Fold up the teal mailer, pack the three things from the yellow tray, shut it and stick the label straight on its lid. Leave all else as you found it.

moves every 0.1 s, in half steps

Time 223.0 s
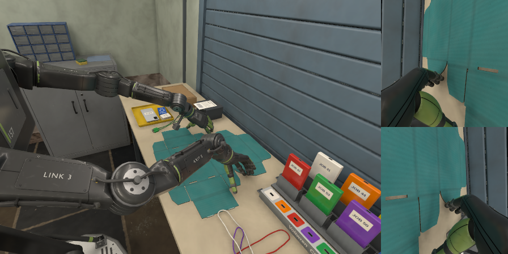C533 R551640375539584463554512584096t515487623i521606624m504607625r487607622l472604602e471582316 L516639458501584554403487522096t515512623i521394624m504394625r487393622l472396602e420572437

R491500495 L489498496
R486502492500502500500 L482500492500502500500i501501500
R481504489 L470502488
R469504485500502500500 L453504481
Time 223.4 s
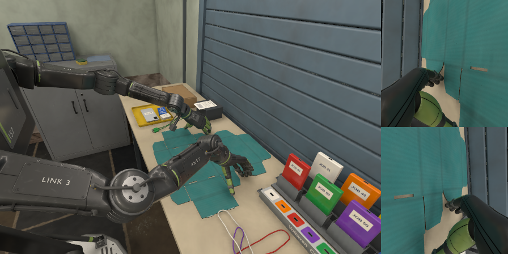C533 R548640374539584463554512583096t515487623i520607624m504607625r487607622l472604602e470583313 L512640457502584554403488523096t515512623i520393623m504394625r487393622l472396602e416572442

R459504479 L438506475i502502501
R446506474499500502500 L428508469i502503501
R434508466499498502500i502498501 L422510468501498503500i503504501
R424510460499496502500 L417512468500496504500i503505502
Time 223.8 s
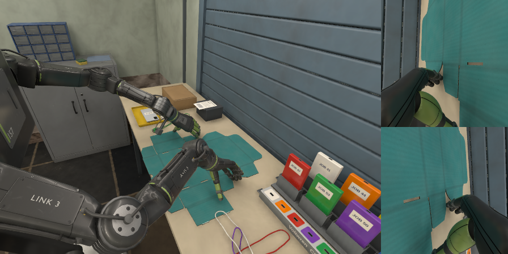C533 R536641368540584464554511584096t515488623i519608623m504607625r487607622l472604602e469589300 L497640450503584554403489522096t515512623i519391622m504394625r487393622l472396602e405574454

R421512456498496503500 L417514468500494504500i504508503
R423514457496496503500i503496502 L419516469i504511504
R427516459495496504500i504495502 L424516472499496506500i505512504
R441516467495496504500i505493503 L439516478i505513504
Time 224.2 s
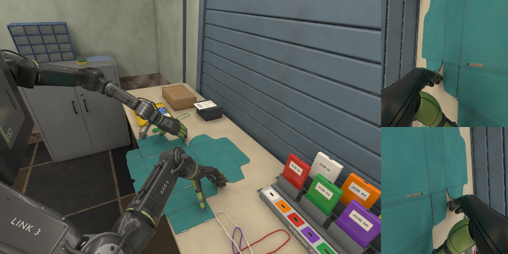C533 R521641360542584466551509585096t515488623i518611622m504607625r487607622l472604602e465594285 L482641444502584554402491518096t515512623i518392623m504394625r487393622l472396602e394576460

R458516477 L456516485i505514504
R475516484i505490504 L471516491i506515504
R487514490i506489504 Li506516504
Ri506488505
Ri507486505 Li507516505
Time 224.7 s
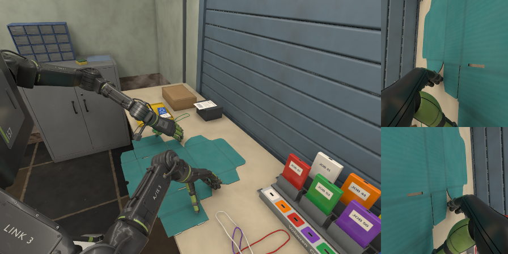C533 R517641358542584467551508586096t515488623i518611622m504607625r487607622l472604602e463595281 L479641442503584553402491518096t515512623i518395624m504394625r487393622l472396602e391577461

Ri507485505
R496508495i507485505 L491508500501498510500i508514504
R498500499492498507500i508484505 L497496498i508513503
R503486504493496508500i508485505 L501478494500498509500i507509502
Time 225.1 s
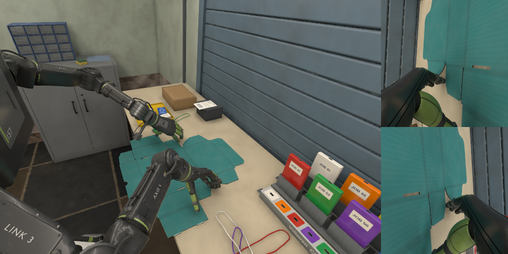C533 R518640359542585466550509586096t515488623i520605624m504607625r487607622l472604602e464594282 L479639442501584554402490517096t515512623i522405627m504394625r487393622l472396602e392576461

R506472510493496508500t500502501i505488504m500497501r500498500l500498501 L503458490500496504500t500498501i503503501m500502500r500502500l500502501
R500466525498490515500t500512501i499487500m500487500r500488500l500491505 L492448473499486490500t500488501i497500498m500512500r500512500l500509505
R487464543505482528500i496495498m500488500r500488500l500492504 L469454448494476474500t500488501i496497497m500512500r500512500l500508504e490508501
R474472554511476538500t500513501i497498498m500489500r500489500l501493503 L452464434492468461500t500488500i497500497m500512500r500512500l501507503e483528497
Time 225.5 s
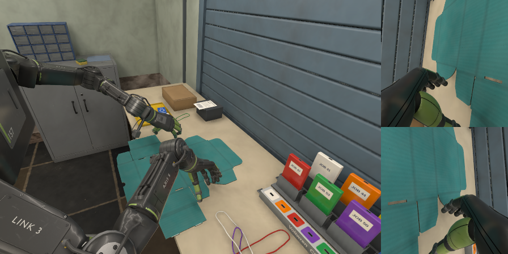C533 R517635364533589469542515590080t515497625i523588627m504596625r488596622l472597606e467590286 L476631436502586551400498507080t515502625i523411627m504404625r488403622l472403606e391575462

R469478560514472544500m500490500r500490500l501493503 L445468430491464454500t500490500i498504499m500510500r500511500l501507503e486542488
R468486562512468544500t500506499i499497500m500495500r500495500l500494502 L443470425490464453500t500492501i499501500m500503500r500507500l500505502
R471494564511462538500t500502500m500495500r500495500 L444470423490464453500t500499500m500501500r500501500
R473508561507454529500t500503500m500498500r500498500 L443476425490468453500t500491500i500504500m500503500r500501500l500502500
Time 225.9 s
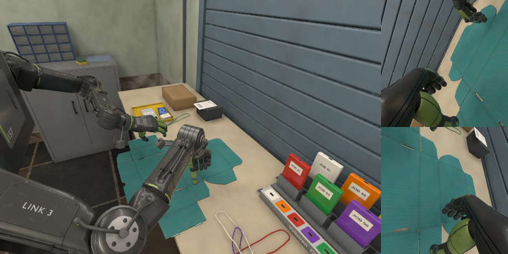C533 R510633379509598483513516598067t515506625i521587626m504587625r488588622l473588610e470587297 L465624421520586547408533480066t515493625i521412626m504411625r488413622l473411609e389586457

R475518557503450520500t500504500 L441482428489478455500t501475497i500514499m500508499l500501500
R477522549501454514500t500499500i500501500 L438496435487500461500t500501500i500499500m500501500r500501500e476538482
R481524538501462510500t500507500i500497500m500497500 L435510443487528465500t500509500i500497500m500499500r500501500e448512515
R488524521502476505500t500499500i500501500m500499500 L434520450487544470500e427496537
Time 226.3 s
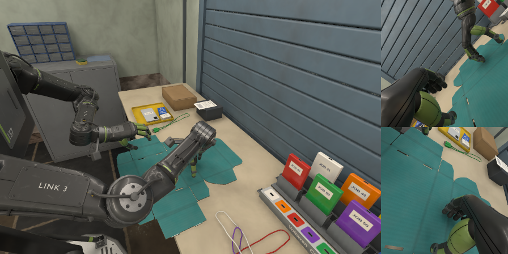C533 R505638390502599486478515596063t515508625i521586626m504585625r488587622l473588610e470585313 L453623406546580538421557475057t515487625i521415626m504414625r488413622l473412609e383595454

R493522508t500508500i500497500m500498500 L433526451488552473500e419486542
R498518499t500498500i500500499m500501500 L436526451489554471500e423478540
R500518496 L438526452489554471500e432474531
R499518493498500499500i500502500m500503500 L443532454489550475500e449478522
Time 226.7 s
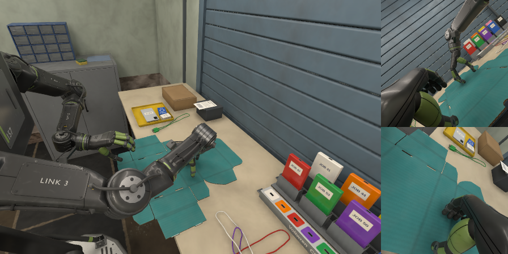C533 R504640392502599487474513596057t515511625i521584625m504583625r488587622l473588610e469585316 L442627396570571513429570496062t515492624i521415626m504414625r488414622l473412609e367591462

L452538459489546478500e470488513
Ri500503501m500505501 L473548474493534484500
L500556488497518494500
Ri500504501m500505501 L523546504499506497500
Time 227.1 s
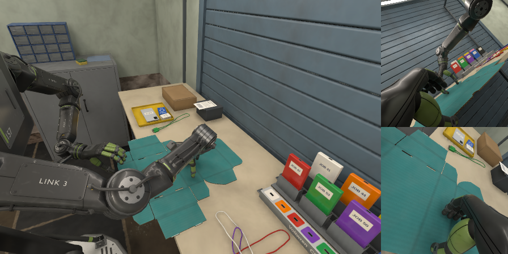C533 R504640392502599488473512596060t515508625i521583625m504584625r488587622l473588610e469585315 L434637388579559486441580510062t515492624i521415626m504414625r488414622l473412609e364591462

Rm500505501 L541526513
Ri500505500 L540510518
R499518493m500505501 L532502516
Ri500505500 L520498509e514492503
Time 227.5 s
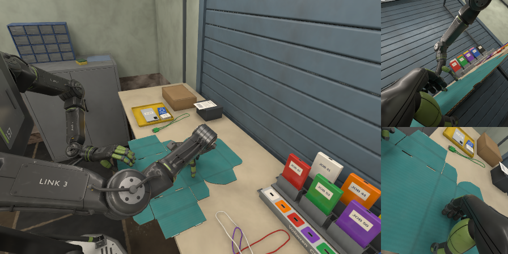C533 R504640391502599489473511596061t515508625i521584625m504585625r488587622l473588610e469585315 L442641391579559485442581511062t515492624i521415626m504414625r488414622l473412609e367591462

Ri500506500 L508498502500500500500
Rm499505501 L502498501t499499500
Ri499506500
Rm499505501
Ri499507500
Rm499506501 L502500501
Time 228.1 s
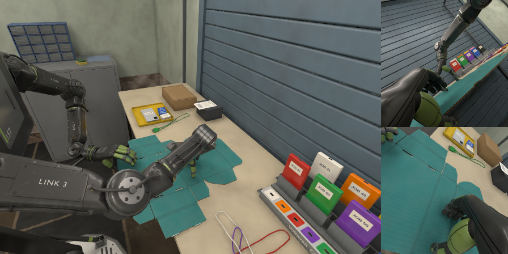C533 R504640391502599489473511596061t515508625i521584625m504585625r488587622l473588610e469585315 L443641392580559485442581510063t516492624i521415626m504414625r488414622l473412609e368591462

L506500501
Ri500507500 L506500501t499499500
hold
Ri500507500
Lt499498500
Ri500508500
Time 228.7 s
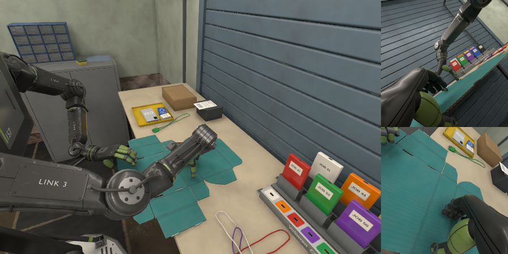C533 R504640391502599489473511596062t515508625i521585625m504586625r488587622l473588610e469585315 L444641392580559485442581510063t515492624i521415626m504414625r488414622l473412609e369591462

Rm500505502 L502492501t498498500
R500520496 L503482502499502497500
L505460503
Rm500505501 L507438504
